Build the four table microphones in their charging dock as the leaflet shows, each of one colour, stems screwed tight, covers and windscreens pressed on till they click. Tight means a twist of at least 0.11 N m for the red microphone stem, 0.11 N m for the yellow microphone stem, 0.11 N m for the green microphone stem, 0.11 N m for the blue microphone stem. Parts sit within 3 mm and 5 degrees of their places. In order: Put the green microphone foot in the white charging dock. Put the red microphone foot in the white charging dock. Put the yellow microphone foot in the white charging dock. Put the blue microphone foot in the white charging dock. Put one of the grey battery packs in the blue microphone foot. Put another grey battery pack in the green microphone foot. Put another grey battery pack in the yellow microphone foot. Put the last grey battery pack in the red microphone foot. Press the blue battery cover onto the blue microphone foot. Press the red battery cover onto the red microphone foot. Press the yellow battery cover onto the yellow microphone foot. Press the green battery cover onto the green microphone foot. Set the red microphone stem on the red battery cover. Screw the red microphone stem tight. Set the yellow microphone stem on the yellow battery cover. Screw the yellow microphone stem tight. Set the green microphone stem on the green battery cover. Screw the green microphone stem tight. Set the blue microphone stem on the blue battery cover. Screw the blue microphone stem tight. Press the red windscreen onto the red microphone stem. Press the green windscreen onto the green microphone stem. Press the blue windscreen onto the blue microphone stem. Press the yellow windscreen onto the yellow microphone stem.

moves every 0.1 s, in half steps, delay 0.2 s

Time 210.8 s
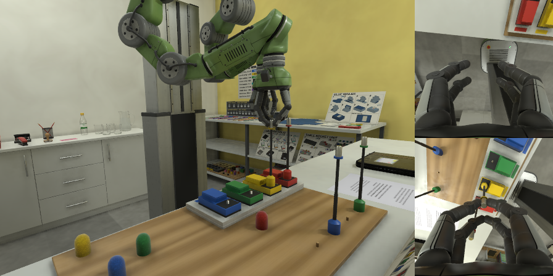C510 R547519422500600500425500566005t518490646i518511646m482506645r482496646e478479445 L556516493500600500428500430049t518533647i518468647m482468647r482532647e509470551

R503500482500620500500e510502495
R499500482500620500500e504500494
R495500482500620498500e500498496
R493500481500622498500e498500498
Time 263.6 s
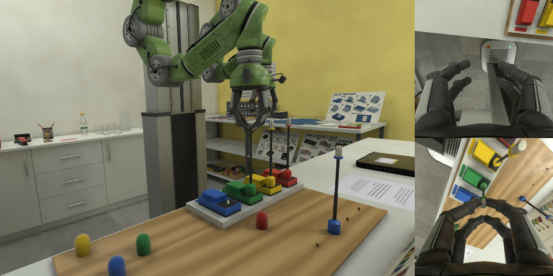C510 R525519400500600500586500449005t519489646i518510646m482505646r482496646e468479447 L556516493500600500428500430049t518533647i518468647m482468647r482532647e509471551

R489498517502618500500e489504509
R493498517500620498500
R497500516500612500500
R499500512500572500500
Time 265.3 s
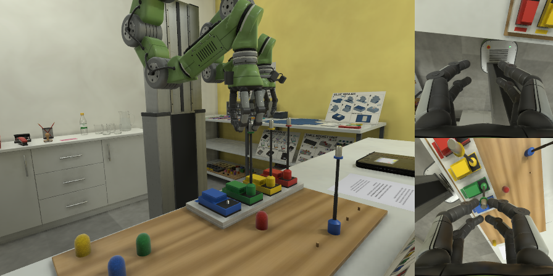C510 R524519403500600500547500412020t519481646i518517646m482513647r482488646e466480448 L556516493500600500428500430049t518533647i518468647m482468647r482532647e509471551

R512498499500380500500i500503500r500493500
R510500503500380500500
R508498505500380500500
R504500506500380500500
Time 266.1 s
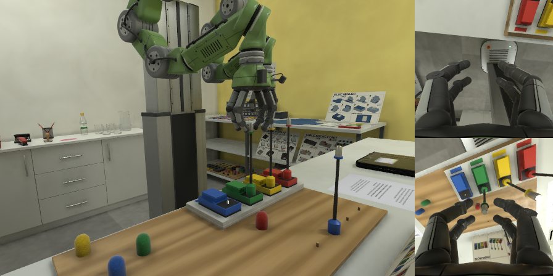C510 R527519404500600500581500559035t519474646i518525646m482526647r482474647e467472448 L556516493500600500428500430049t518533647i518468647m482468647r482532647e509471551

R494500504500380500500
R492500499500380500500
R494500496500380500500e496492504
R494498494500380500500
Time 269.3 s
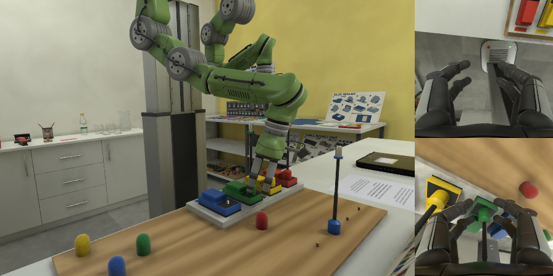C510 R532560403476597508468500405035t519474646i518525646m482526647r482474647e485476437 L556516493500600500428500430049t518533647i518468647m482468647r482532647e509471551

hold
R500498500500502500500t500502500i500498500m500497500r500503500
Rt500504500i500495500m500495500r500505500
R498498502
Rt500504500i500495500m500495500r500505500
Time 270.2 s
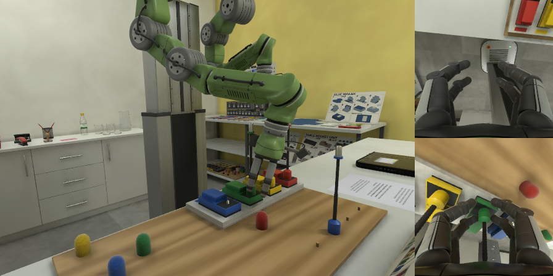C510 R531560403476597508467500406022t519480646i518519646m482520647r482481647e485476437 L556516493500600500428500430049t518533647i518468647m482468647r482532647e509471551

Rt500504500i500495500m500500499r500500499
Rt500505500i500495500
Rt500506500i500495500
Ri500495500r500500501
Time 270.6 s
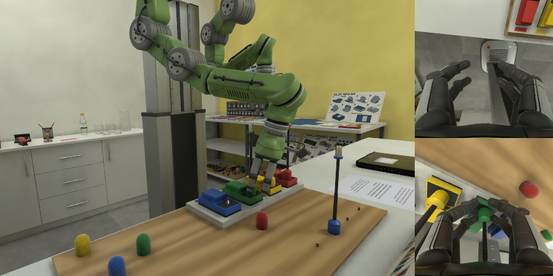C510 R531560403476597508467500406012t519485647i518513647m482520647r482481646e485476437 L556516493500600500428500430049t518533647i518468647m482468647r482532647e509471551

Rt500505500i500495500m500501500r500500501
Rt500505500i500495500r500501500
Rt500505500i500496500r500500499
Rt500504499i500495498m500494499r500508498
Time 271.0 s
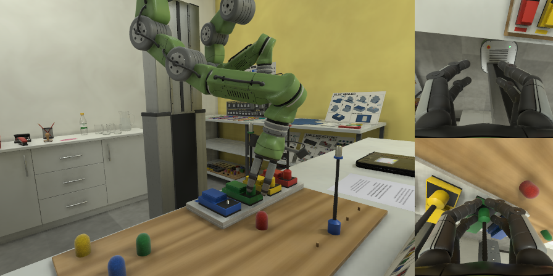C510 R531560403476597508467500406001t519491647i518508647m482521646r482480647e485476437 L556516493500600500428500430049t518533647i518468647m482468647r482532647e509471551

Rt500511494i500483491m500482494r500519493
R500500500500504500500t500519489i500472483m500470487r500531486
R498500496500522500500t500523485i500466477m500465481r500536480
R497498492500540500500i500467478m500465482
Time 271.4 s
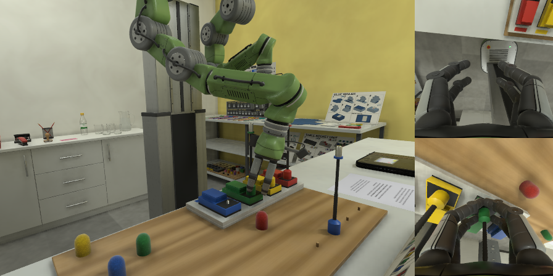C510 R531560403476597509464500407000t519495646i518505646m482518646r482484646e485476437 L556516493500600500428500430049t518533647i518468647m482468647r482532647e509471551

R495498490500550500500r500535481
R495498492500552500500
R493498491500552500500
R492498493500548500500
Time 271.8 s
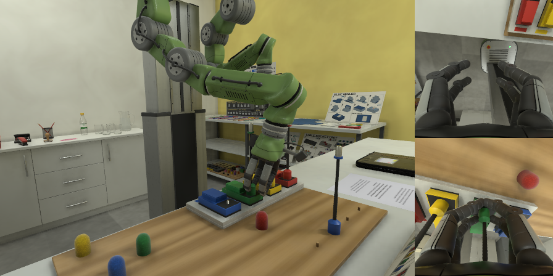C510 R531560401480597517434500425000t519496645i518505646m482518646r482483646e484477435 L556516493500600500428500430049t518533647i518468647m482468647r482532647e509471551

R494498496500540500500
R494498496500532500500
R494498496500528500500
R494498498500528500500
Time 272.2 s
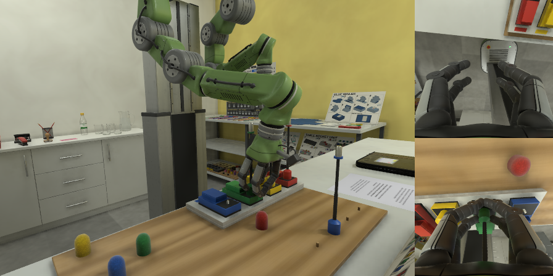C510 R530560400485597521418500443000t519496645i518505646m482518646r482483646e482478435 L556516493500600500428500430049t518533647i518468647m482468647r482532647e509471551

R496498498500528500500
R496498498500526500500
R494498498500526500500m500466482
R494498498500526500500
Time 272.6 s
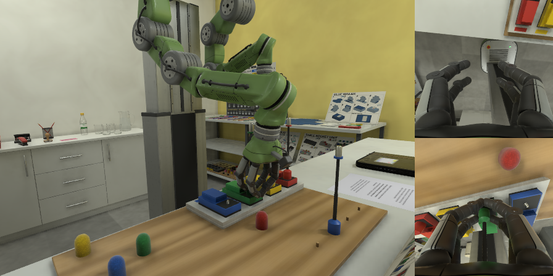C510 R529560400490597524408500462000t519496645i518505646m482518646r482483646e481479435 L556516493500600500428500430049t518533647i518468647m482468647r482532647e509471551

R496498498500520500500
R498498500500514500500
R498498500500510500500
R498498500500510500500
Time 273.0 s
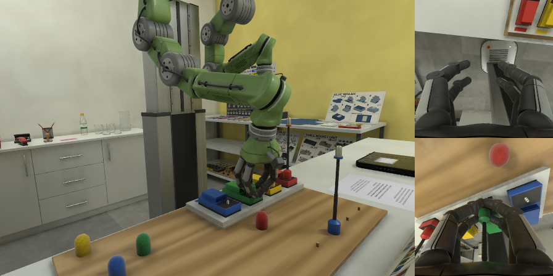C510 R528560400493597525404500473000t519496645i518505646m482518646r482483646e479479436 L556516493500600500428500430049t518533647i518468647m482468647r482532647e509471551

R498498500500510500500
R498498500500512500500
R496498500500518500500
R496498500500522500500
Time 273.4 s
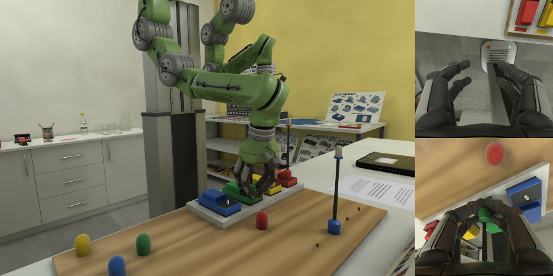C510 R528560400495597525402500479000t519496645i518505646m482518646r482483646e478480436 L556516493500600500428500430049t518533647i518468647m482468647r482532647e509471551

R500500502500496500500
hold
hold
hold
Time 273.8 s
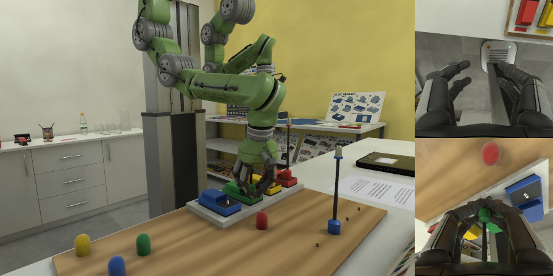C510 R528560399495597525402500480000t519496645i518505646m482518646r482484646e478480436 L556516493500600500428500430049t518533647i518468647m482468647r482532647e509471551

hold
R500496504t500521487i500468479m500467483r500534481
Rt500510493i500481488m500477490r500524489
R500494504t500491499i500505498m500495498r500504497
Rt500480501i500520501m500508501r500491500
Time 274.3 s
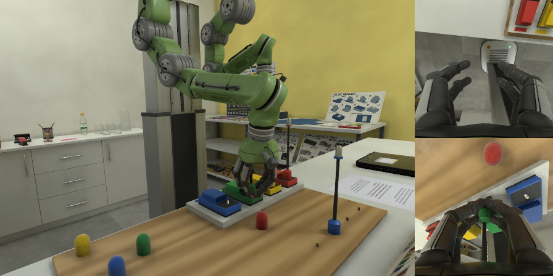C510 R528560400495597525402500480000t519495645i518505646m482518646r482483646e478480436 L556516493500600500428500430049t518533647i518468647m482468647r482532647e509471551

R500494502t500481502i500522502m500509501r500490500
R500490500m500510500r500489500
R498476498m500505500r500495500
R500456496m500501500r500499500
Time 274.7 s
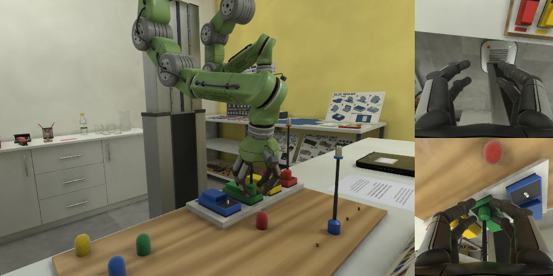C510 R528558400495597525402500481034t519475647i518524647m482527647r482473646e478480436 L556516493500600500428500430049t518533647i518468647m482468647r482532647e509471551

R500432494
R501412492
R498394496
R500384500498500502500
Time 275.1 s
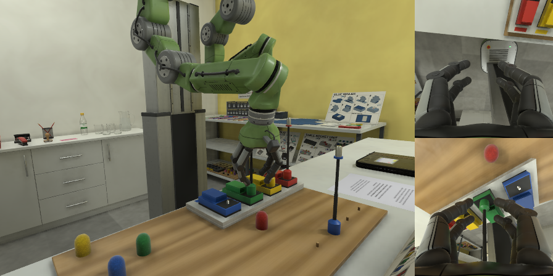C510 R528546399496597525402501481036t519474647i518526647m482527647r482473646e477476437 L556516493500600500428500430049t518533647i518468647m482468647r482532647e509471551

R500386504490500499500
R500396506480498496500
R497410510468498496500
R497424512464500495500
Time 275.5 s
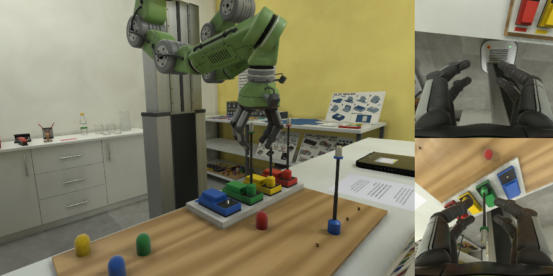C510 R528523399498598517402501481036t519474647i518526647m482527647r482473646e474469441 L556516493500600500428500430049t518533647i518468647m482468647r482532647e509471551

R497454510476500496500
R498482504490500499500
hold
hold
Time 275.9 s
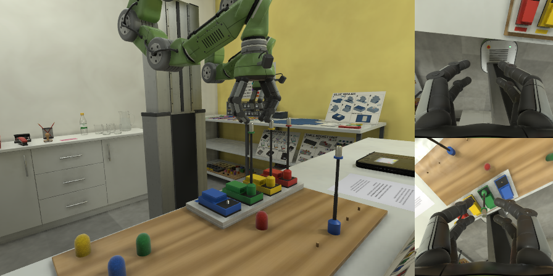C510 R528513400500600500402500481036t519474647i518526647m482527647r482473646e469467446 L556516493500600500428500430049t518533647i518468647m482468647r482532647e509471551

hold
hold
R500476502
R500454502
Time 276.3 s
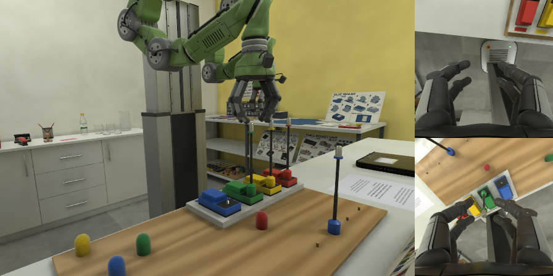C510 R528513400500600500402500481036t519474647i518526647m482527647r482473646e469467446 L556516493500600500428500430049t518533647i518468647m482468647r482532647e509471551

R500448500e506480494
R498458500e506490494
R500476500e504498496
R500492500e504500498
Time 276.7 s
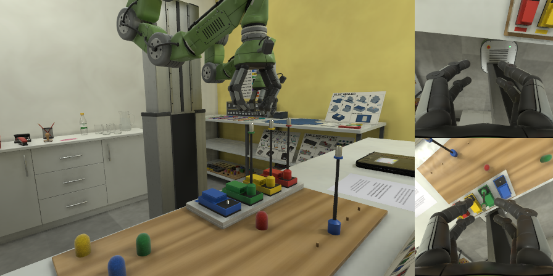C510 R528503400500600500402500481036t519474647i518526647m482527647r482473646e470463445 L556516493500600500428500430049t518533647i518468647m482468647r482532647e509471551

Re502502498
hold
hold
hold
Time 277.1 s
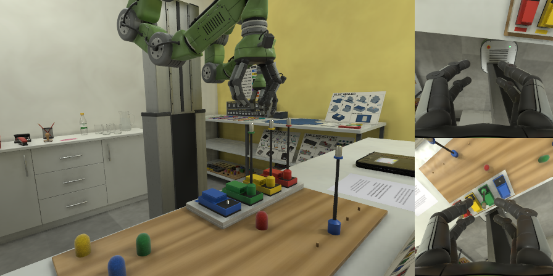C510 R528503400500600500402500481036t519474647i518526647m482527647r482473646e471464445 L556516493500600500428500430049t518533647i518468647m482468647r482532647e509471551

B498496500
B493485500
B486471500
B480459500
B477454499
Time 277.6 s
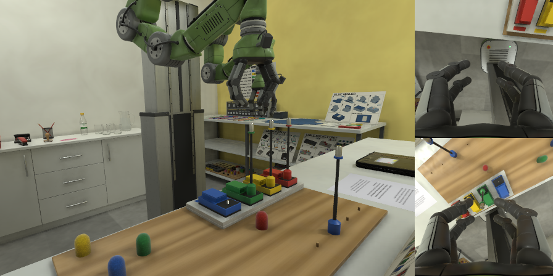C510 R525503398499600500402499481036t519474647i518526647m482527647r482473646e465464443 L552517491499600500428499430049t518533647i518468647m482468647r482532647e503471549

B479457499
B484467499
B491482500
hold
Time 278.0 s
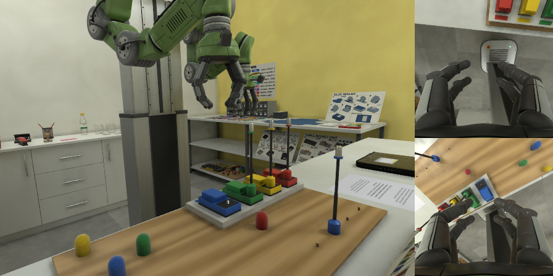C510 R502503390501600500402501481036t519474647i518526647m482527647r482473646e447464436 L530516483501600500428501431049t518533647i518468647m482468647r482532647e486471542

hold
hold
hold
hold
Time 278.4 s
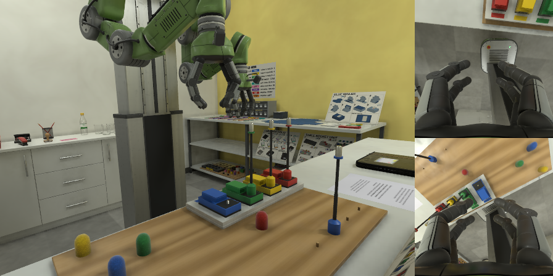C510 R505503391499600500402499481036t519474647i518526647m482527647r482473646e446464436 L533517484500600500428500430049t518533647i518468647m482468647r482532647e484472542

hold
hold
hold
hold
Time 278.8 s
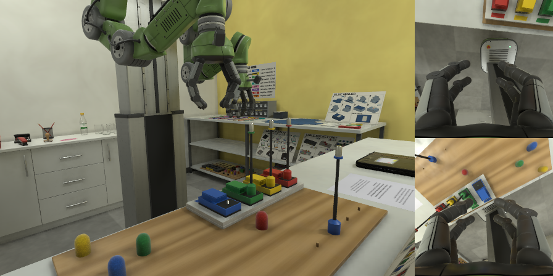C510 R502503390500600500402500481036t519474647i518526647m482527647r482473646e445464436 L530516483501600500428501431049t518533647i518468647m482468647r482532647e484471542

hold
R520488498500492500500t500502500i500498500m500497500r500503500
R537478491500480500500t500506498i500493498m500493498r500506498
R559480482500468500500t500502500i500498500m500498500r500501500e553488466
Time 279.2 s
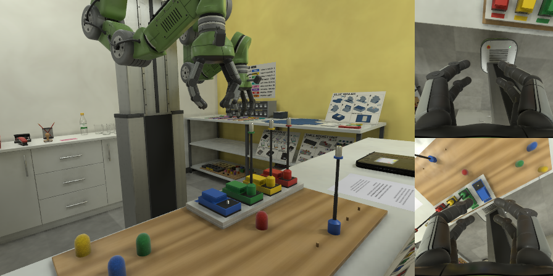C510 R504503390500600500402500479036t519474647i518526647m482526647r482474646e446463435 L531516484500600500428500431049t518533647i518468647m482468647r482532647e484471542

R578492476500460500500r500500501e567494459
R596498471500452498500r500499501e578486454
R609500470500446498500e584478454
R613498470500444498500e590478455
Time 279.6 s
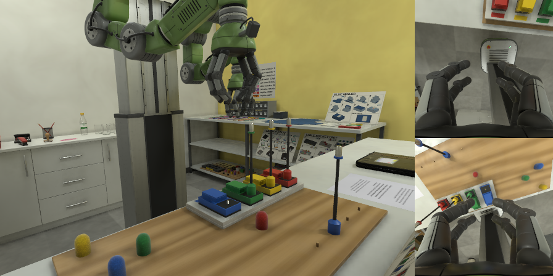C510 R522500385499600500414499449031t519476647i518524647m482524647r482476647e459460427 L531516483501600500428500431049t518533647i518468647m482468647r482532647e484472542

R613502470498444498500
R611520470498444496500
R608544472498444496500
R598570473498450496500
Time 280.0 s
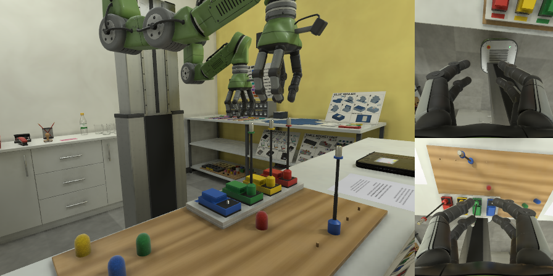C510 R545503378498600501441499420031t519476647i518524647m482524647r482476646e479455417 L531516483500600500428500431049t518533647i518468647m482468647r482532647e484472542

R584582478498458496500
R559574484498468494500
R539552489498478494500
R518526495
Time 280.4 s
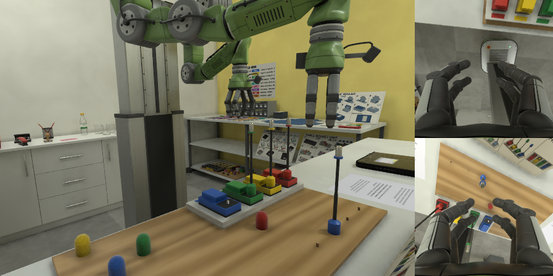C510 R560517374498600500463500407031t519476647i518524647m482524647r482476646e494454411 L531516483500600500428500431049t518533647i518468647m482468647r482532647e484472542

R504508498
hold
hold
hold
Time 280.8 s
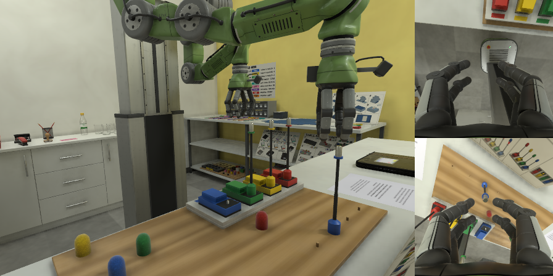C510 R563520373500600500467500406031t519476647i518524647m482524647r482476646e495454410 L531516484500600500428500431049t518533647i518468647m482468647r482532647e484472542

hold
hold
R496500500500498500500
hold
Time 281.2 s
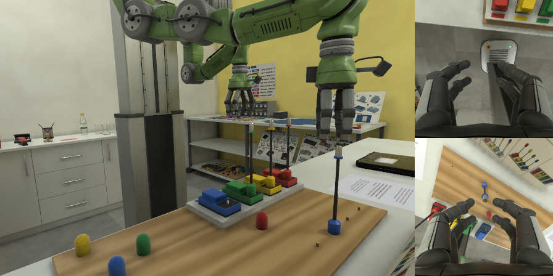C510 R563520373500600500467500406031t519476647i518524647m482524647r482476646e495454410 L531516483500600500428500431049t518533647i518468647m482468647r482532647e484472542

hold
hold
R494520500t500504500i500497500m500497500r500502500
R490538499t500506500i500495500m500495500r500505500
R490540499i500495500
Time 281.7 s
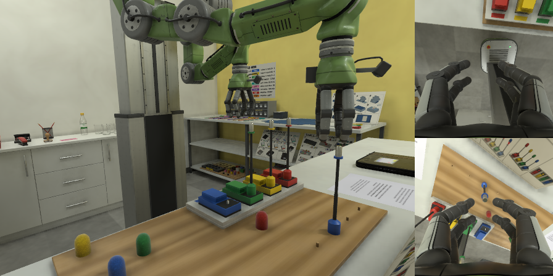C510 R563522373500600500468500405030t519477647i518523647m482524647r482476646e495455410 L531516484500600500428500431049t518533647i518468647m482468647r482532647e484472542

R496524500t500506500i500495500m500495500r500504500
R498512500t500506500i500495500m500495500r500505500
R498504502t500506500i500495500m500495500
Rt500506500i500495500m500495500r500505500
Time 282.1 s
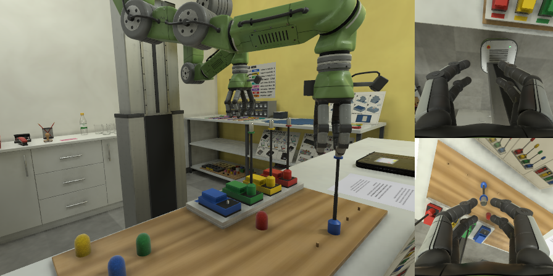C510 R562528373500600500468500405018t519484647i518518647m482519647r482481646e495457410 L531516483500600500428500431049t518533647i518468647m482468647r482532647e484472542

R498500502t500506500i500495500m500495500r500505500
Rt500503500i500495500m500495500r500505500
Rt500500499i500499499m500495500r500505500
Rm500495500r500505500
